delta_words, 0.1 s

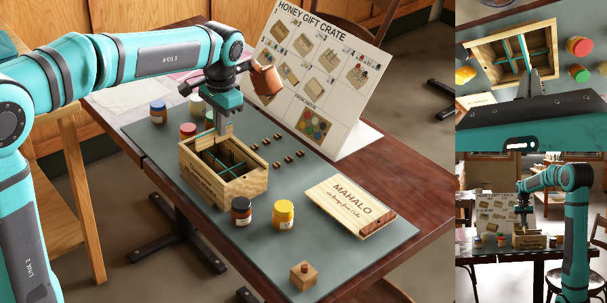R -11 795 1064, 0 100 -1, -60 1 80, 3. Camera 934, 0 63 78, 100 -1 0

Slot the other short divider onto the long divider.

R down 20 away 1 close 3
